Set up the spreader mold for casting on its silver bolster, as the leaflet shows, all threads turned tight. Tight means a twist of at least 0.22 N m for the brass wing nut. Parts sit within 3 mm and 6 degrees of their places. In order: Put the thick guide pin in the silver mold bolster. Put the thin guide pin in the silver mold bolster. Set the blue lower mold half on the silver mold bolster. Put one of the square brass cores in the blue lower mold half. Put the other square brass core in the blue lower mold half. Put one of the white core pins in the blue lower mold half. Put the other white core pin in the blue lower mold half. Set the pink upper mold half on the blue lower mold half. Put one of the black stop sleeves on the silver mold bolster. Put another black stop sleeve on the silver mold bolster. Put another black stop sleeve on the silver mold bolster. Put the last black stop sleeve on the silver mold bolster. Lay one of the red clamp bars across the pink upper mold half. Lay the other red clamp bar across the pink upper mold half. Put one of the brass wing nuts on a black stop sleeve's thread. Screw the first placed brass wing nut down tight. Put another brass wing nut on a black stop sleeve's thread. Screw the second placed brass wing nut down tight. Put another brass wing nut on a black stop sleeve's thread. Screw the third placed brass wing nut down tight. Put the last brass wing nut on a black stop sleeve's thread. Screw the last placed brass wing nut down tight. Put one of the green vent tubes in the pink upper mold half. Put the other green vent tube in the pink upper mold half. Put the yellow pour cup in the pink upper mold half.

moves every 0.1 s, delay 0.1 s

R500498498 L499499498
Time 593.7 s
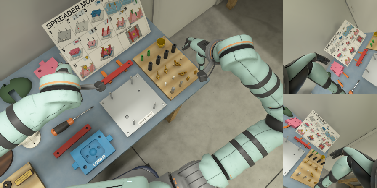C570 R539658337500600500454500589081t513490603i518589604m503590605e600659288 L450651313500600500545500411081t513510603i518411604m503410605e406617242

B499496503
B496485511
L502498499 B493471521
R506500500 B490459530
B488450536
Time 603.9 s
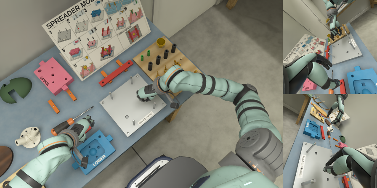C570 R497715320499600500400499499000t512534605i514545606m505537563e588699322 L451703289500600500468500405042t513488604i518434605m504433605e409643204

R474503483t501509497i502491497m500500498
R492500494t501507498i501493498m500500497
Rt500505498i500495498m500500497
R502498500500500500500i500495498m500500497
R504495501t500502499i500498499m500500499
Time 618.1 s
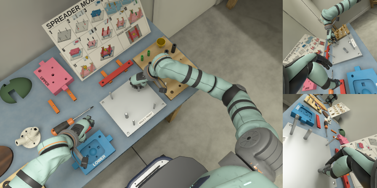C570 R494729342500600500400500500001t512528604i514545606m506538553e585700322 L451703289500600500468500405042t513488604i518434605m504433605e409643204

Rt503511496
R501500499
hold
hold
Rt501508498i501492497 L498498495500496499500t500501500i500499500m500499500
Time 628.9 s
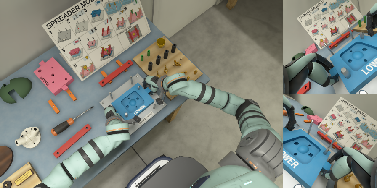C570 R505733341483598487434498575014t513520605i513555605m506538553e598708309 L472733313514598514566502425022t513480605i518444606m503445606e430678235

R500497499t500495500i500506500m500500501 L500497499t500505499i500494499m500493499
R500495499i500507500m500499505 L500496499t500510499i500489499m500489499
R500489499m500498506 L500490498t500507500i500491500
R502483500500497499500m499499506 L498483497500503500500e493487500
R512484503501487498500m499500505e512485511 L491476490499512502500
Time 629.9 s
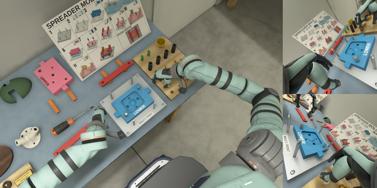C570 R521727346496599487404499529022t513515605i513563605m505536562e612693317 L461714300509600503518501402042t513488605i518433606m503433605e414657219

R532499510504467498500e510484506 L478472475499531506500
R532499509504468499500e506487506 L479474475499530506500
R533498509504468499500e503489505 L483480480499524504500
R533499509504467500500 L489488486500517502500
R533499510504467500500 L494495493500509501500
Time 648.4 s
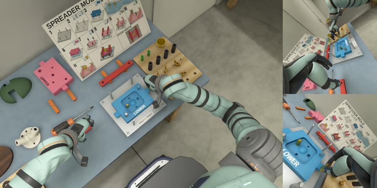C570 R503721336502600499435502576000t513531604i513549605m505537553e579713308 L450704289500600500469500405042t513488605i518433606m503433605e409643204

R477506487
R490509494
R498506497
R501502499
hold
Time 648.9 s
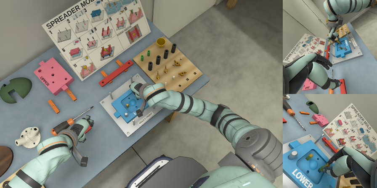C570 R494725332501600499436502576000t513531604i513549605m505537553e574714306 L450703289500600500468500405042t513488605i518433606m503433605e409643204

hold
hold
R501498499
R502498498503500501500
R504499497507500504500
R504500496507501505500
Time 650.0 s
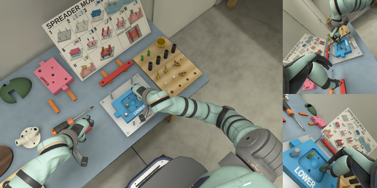C570 R494727331496600507436492577000t513531604i513549605m505537553e580715305 L450704289500600500469500405042t513488605i518433606m503433605e409643204

R501505499
R501505499
R501503499
hold
hold
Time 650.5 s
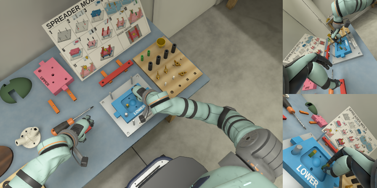C570 R494729331496600507436492577000t513531604i513549605m505537553e581715305 L450704289500600500469500405042t513488605i518433606m503433605e409643204

hold
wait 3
R501499500
hold
hold
hold
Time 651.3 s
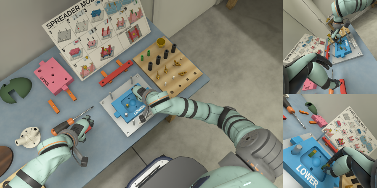C570 R494729331496600507436492577000t513531604i513549605m505537553e581715305 L450704289500600500469500405042t513488605i518433606m503433605e409643204

R501498499t500504499i500497499
R501497499t500499500i500499500
Ri500501500
Rt500498500i500502500
Rt500498500i500502500
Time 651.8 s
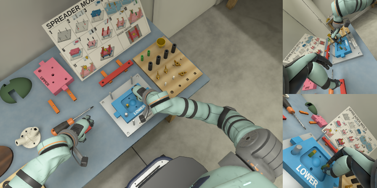C570 R495729331496600507436492577002t513529605i513551605m505537553e581715305 L450704289500600500469500405042t513488605i518433606m503433605e409643204

R501496499t500497500i500503500
R501488500t500494500i499505500m500500502
R504481502500498500500m500499506
R517483510499489499500t500496500m500500504
R532489519499479499500i500501500m500500502
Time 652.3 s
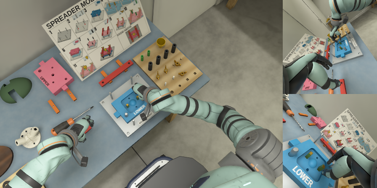C570 R498723333496600506431493572011t513523605i512556605m505537557e583713308 L450704289500600500468500405042t513488605i518433606m503433605e409643204

R542498525499472500500m500500502
R547504527498469500500t500499500
R547506527498470499500e552466508
R543507526499473499500m500500502e537472503
R529510518499481500500
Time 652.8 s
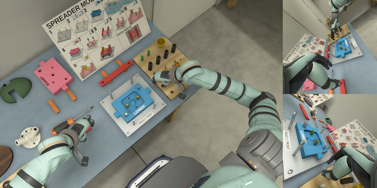C570 R521725347495600501404495526012t513522604i513557605m505536559e612696314 L451703289500600500469500405042t513488605i518433606m503433605e409642204

R516512510500489500500m500500502
R507508503500495500500m500500502
hold
hold
R500498499
R500499499t500503500i500498500
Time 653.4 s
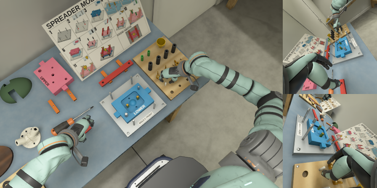C570 R525729350495600500401495516012t513522604i513557605m506536562e614695313 L450703289500600500468500405042t513488605i518433606m503433605e409642204

R500503499t500505500i500495500
R499507498
R499508498t500505500i500495500
R500508499t500504500i501495500
Rt500504500i501495500
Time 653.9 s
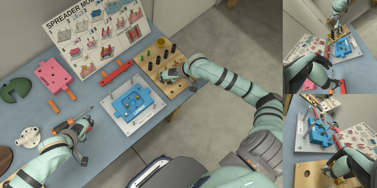C570 R525733350495600500402495517003t513528605i513551605m506536562e614697312 L450704289500600500469500405042t513488605i518433606m503433605e409642204

Rt500504500i501495500
Rt500504500i500495500
Rt500502500
R500499499t501504498i501495498
Rt501506497i501494497m500500497
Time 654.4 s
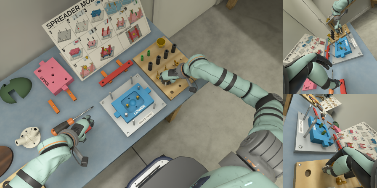C570 R525733350495600500402495517000t513530605i513546606m506536562e613697312 L450703289500600500469500405042t513488605i518433606m503433605e409642204

Rt501508497i501494497
R501497499t500508498i501493498
R501491499m500500497
R499485499
R496481497
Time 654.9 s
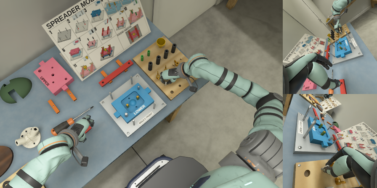C570 R525730350495600501402495517000t512532604i514546606m506537557e614695313 L450703289500600500469500405042t513488605i518433606m503433605e409642204

R491478494t501507498m500500498
R480479490e486498512
R469482486e476503514
R462485482e468505514
R458487480e463506513
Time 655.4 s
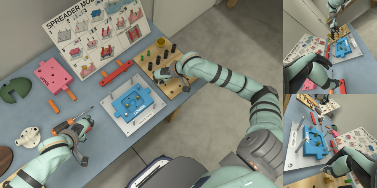C570 R512721344495600501401495517000t512532604i514546606m506537556e605695320 L450704289500600500469500405042t513488605i518433606m503433605e409642204

R457488479e460507512
R458490479e459507510
R461494481e461506505
R466499484e466506501
R475507487
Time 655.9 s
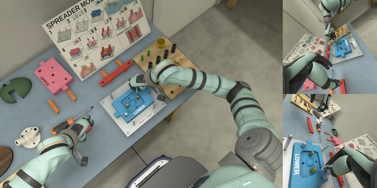C570 R490718334496600500401496517000t512532604i514546606m506537556e584698324 L450703289500600500469500405042t513488605i518433606m503433605e409642204

R483513490
R492514495
R498512498
R500507499
hold
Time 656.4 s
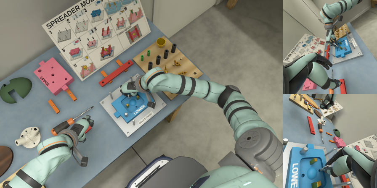C570 R485725331495600500401495517000t512532604i514546606m506537556e580702321 L450703289500600500469500405042t513488605i518433606m503433605e409642204

hold
hold
R502498500501501502500
R502499500500501504500
R502500500500500503500
R501501500
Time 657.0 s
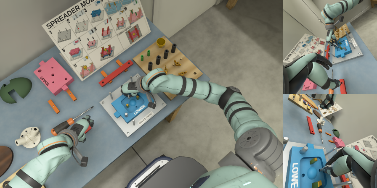C570 R485725332492600501402492517000t512532604i514546606m506537556e582703320 L450704289500600500469500405042t513488605i518433606m503433605e409642204

R501502499
R500502499
R500503499
R501504499
R501505499
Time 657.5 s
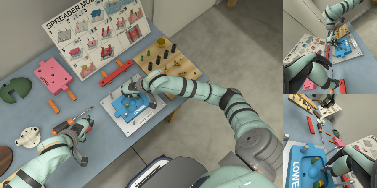C570 R485727332491600501402491517000t512532604i514546606m506537556e582704319 L450704289500600500469500405042t513488605i518433606m503433605e409642204

R501504500
R501502500
hold
hold
R500498499t501505499i501494498
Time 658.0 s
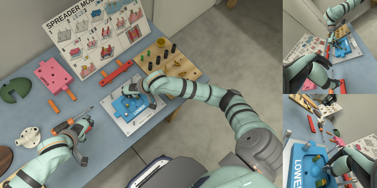C570 R485729332491600501402491517000t512532604i514546606m506537556e582704318 L450703289500600500469500405042t513488605i518433606m503433605e409642204

Rt500502500i500498500
Rt500499500i500501500
R501498499i500501500
Rt500498499i500502499
R501496500t500498500i500503500
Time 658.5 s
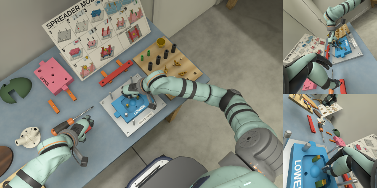C570 R485729332491600501402491517000t512530605i513548606m506537556e582704318 L450704289500600500469500405042t513488605i518433606m503433605e409642204

R501488500t500494500i499507500m500500501
R503481500t500492500i499508500m500500504
R515478506t500494500
R528479513m500500504e522488507
R538489518500500499500e532489502
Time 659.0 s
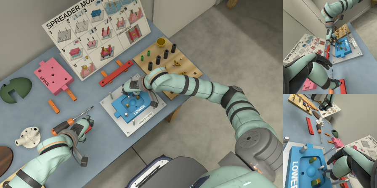C570 R489721334491600501402491517011t512523604i513556606m506536559e587700322 L450704289500600500468500405042t513488605i518433606m503433605e409642204

R543500521e537490498
R546506523500500499500m500500502e538490495
R546507523500500498500e536490493
R545507522
R544507522
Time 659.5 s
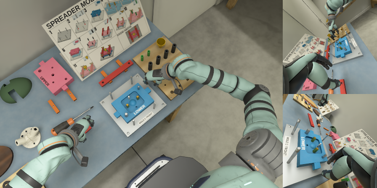C570 R513723346493600501402493517012t512522605i512557606m506536562e608694318 L450703289500600500469500405042t513488605i518433606m503433605e409643204

R544507522500500498500
R542508520e522492490
R530509514
R517509508
R508505503
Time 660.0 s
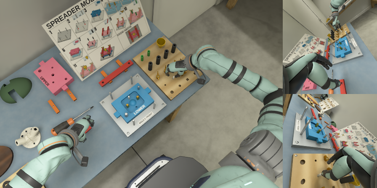C570 R533728357494600501402494517012t512522605i512557606m506536562e619690313 L450703289500600500469500405042t513488605i518433606m503433605e409643204

R502501500
hold
hold
hold
hold
R499503499t501505500i501494500
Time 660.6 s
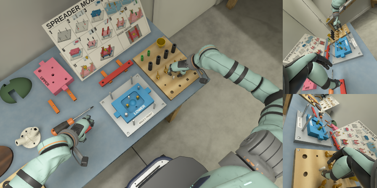C570 R534729357495600501402495517012t512522605i512557606m506536562e619691313 L450703289500600500468500405042t513488605i518433606m503433605e409643204

R499508499500500499500
R499509499t500505500i500493500
R500507499t500505500i500493500
R500504499t500505500i501493500
Rt500505500i501493499
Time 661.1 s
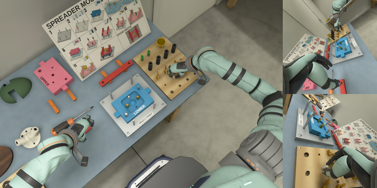C570 R534733357496600501402496517001t513528605i513548606m506536562e618693312 L450704289500600500469500405042t513488605i518433606m503433605e409643204

Rt500505500
Rt501503498i501495498
Rt501507497i501492497m500500498
Rm500500497
hold
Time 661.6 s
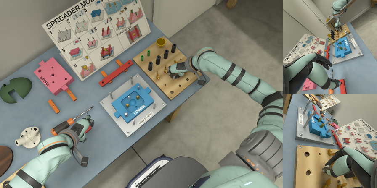C570 R534734357496600501402496517000t513530604i514545606m506536561e618693312 L450704289500600500469500405042t513488605i518433606m503433605e409643204

R500497499m500500497
R500491498
R499485497
R493482493500501500500m500500497
R485481486500502500500
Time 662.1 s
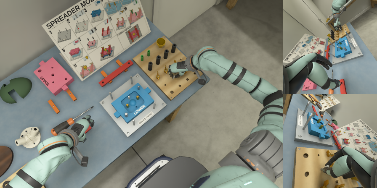C570 R533730357496600501402496517000t513530604i514545606m506537558e618690314 L450703289500600500469500405042t513488605i518433606m503433605e409643204

R474484477500503500500e489504505
R466488470500504501500
R463490467500504501500
R463490467500504500500
R463490467500504500500e468515507
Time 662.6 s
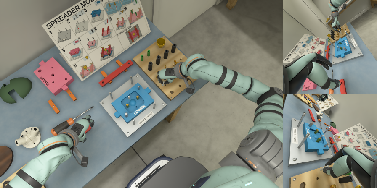C570 R517723343496600501403496524000t513530604i514545606m506537555e609694318 L450704289500600500469500405042t513488605i518433606m503433605e409642204

R463491467500504501500
R464491468500505501500
R466493469500504500500
R471500473500503500500
R478507480500503500500
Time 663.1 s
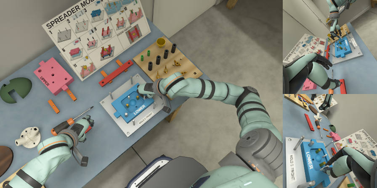C570 R497720326496600502405496532000t513530604i514545606m506537555e590702319 L450704289500600500469500405042t513488605i518433606m503433605e409642204

R488511489
R497511495
R501507498
hold
hold
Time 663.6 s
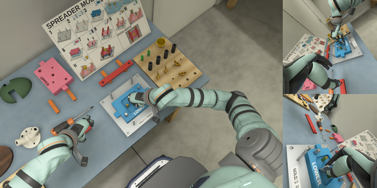C570 R493725322496600502406496534000t513530604i514545606m506537555e587705317 L450703289500600500469500405042t513488605i518433606m503433605e409642204

hold
R500499501500500501500
R500500502500500502500
R500501501
R501501499
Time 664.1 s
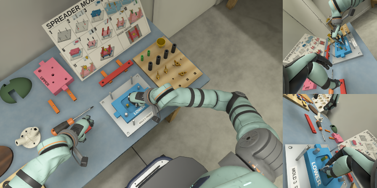C570 R492726323494600502406494534000t513530604i514545606m506537555e588705316 L450704289500600500469500405042t513488605i518433606m503433605e409642204

R501502499
R500502499
R500503499
R501504499
R501505499
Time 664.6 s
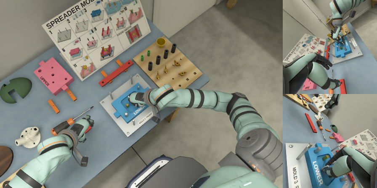C570 R492728322494600502406494534000t513530604i514545606m506537555e588706315 L450704289500600500469500405042t513488605i518433606m503433605e409642204

R501505499
hold
hold
Rt501505499i501495499 L497491498500501500500
R500498500t500502500i500498500 L491483496500502500500
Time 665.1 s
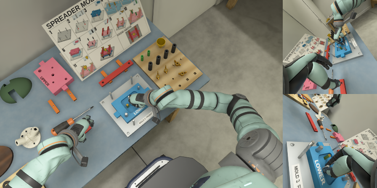C570 R493730322494600502406494534000t513530604i514545606m506537555e588706314 L450702289500600500468500405042t513488605i518433606m503433605e409642203

Rt500499500i500500499 L476480492500504500500
Rt500498500i500501500 L462481488500506500500
R500498499t500498500i499503500 L455482485500507500500
R500496499t500498500i499507501 L453482485500507500500
R500488499t500494500i499510499m500500501e496499502 L452482485500507500500
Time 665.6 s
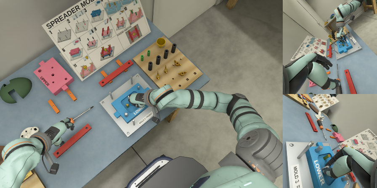C570 R492729322494600502406494534001t513527605i514546606m506537555e588706315 L429692283500600500458500409042t513488605i518433606m503433605e408638191

R497479498501498500500t500489499i499516498m500500504 L453482485499508500500
R482476494502490499500t500485500i499517498m500500505 L454482486499508501500
R466475491504482498500t500487500i500515500 L457484487500507501500
R456475489506477498500t500493500m499500503 L466487489500505500500
R451477487507475498500 L478490492499503500500
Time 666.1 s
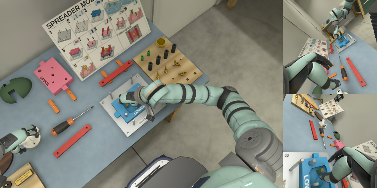C570 R479717319496600507401495510027t512512604i513566605m506536561e572700323 L406684276500600500447501416042t513488605i518433606m503433605e408638187

R451477487507475499500i500501500m500500502e447481508 L490494496
R452477487507474500500
R452477487507474502500 L502497499
R452477487507474502500
R452477487508474503500
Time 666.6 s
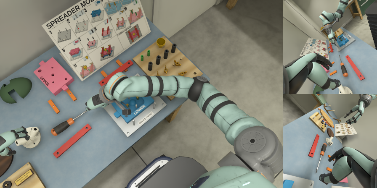C570 R451706313491598517408498462028t512511604i513567605m506536562e544687325 L403683275500600500446500416042t513488605i518433606m503433605e408638187

R452478487507474504500
R453478487506474504500
R456479489506476505500
R466482491505481505500
R478486494503487504500
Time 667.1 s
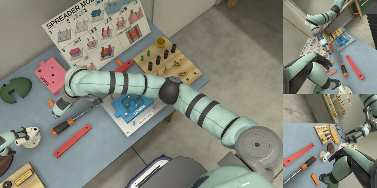C570 R426695306476595521434500425028t512511604i513567605m506536562e521671315 L402683274500600499446500416042t513488605i518433606m503433605e408638187

R490492497502494502500
hold
R502498500500500501500
hold
hold
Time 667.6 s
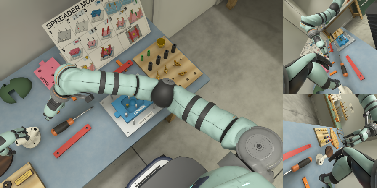C570 R423693306473594521438500421028t512511604i513567605m506536562e518669313 L402683275500600499446500416042t513488605i518433606m503433605e408638187

hold
R502499500 L502498500
R503499500 L503498501
hold
hold
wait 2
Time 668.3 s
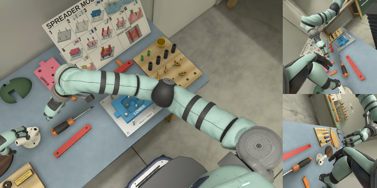C570 R423693306473594521438500421028t512511604i513567605m506536562e518669313 L403683275500600500446500416042t513488605i518433606m503433605e408638187

Li500499500m501501500
Lt500505501i499493501m501509497
Lt500513500i497485500m501524483
Lt500519499i496482499m501528466
Lt500517498i496485497m501518467
Lt500511498m501507478
Lm501502489
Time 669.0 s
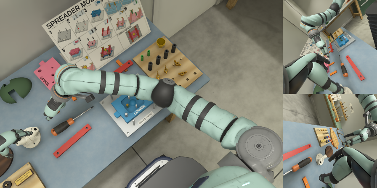C570 R423693306473594521438500421028t512511604i513567605m506536562e518669313 L403683275500600500446500416057t512508604i513413604m505462571e408638187

hold
Lm500500497
hold
Lm500500499 B506500495
B518501485
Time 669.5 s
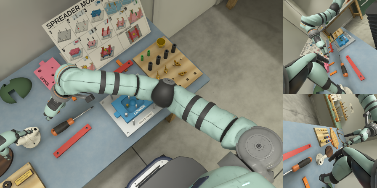C570 R423693306473594521438500421028t512511604i513567605m506536562e518669314 L403683275500600500446500416060t512510603i513411604m505463563e408638189

B532501474
B540501468
B540501468
B531501475
B517501486
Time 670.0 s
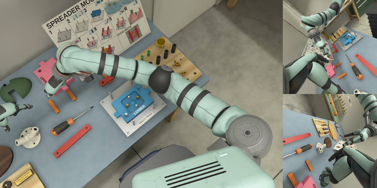C570 R420695333476594523430500428028t512511604i513567605m506536562e516669330 L396684304500600499437499422060t512510603i513411604m505464562e393638217

hold
hold
hold
hold
hold
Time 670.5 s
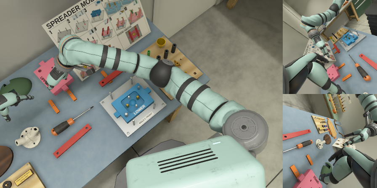C570 R422692332475594525429500429028t512511604i513567605m506536562e516669331 L398682304499600500436500423060t512510603i513411604m505464562e392638218

hold
hold
hold
hold
hold
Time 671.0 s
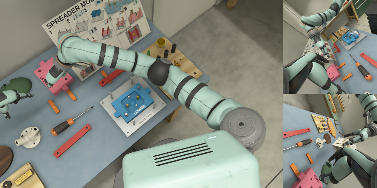C570 R421693334476594524429500429028t512511604i513567605m506536562e516669331 L397683306500600500436500423060t512510603i513411604m505464562e392638218

hold
hold
hold
hold
hold
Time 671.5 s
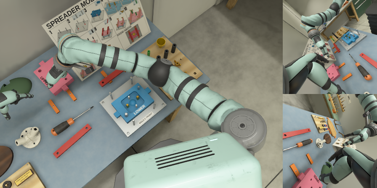C570 R421694334476594524429500429028t512511604i513567605m506536562e516669331 L397683306500600499436500423060t512510603i513411604m505464562e392638218

hold
hold
hold
hold
hold
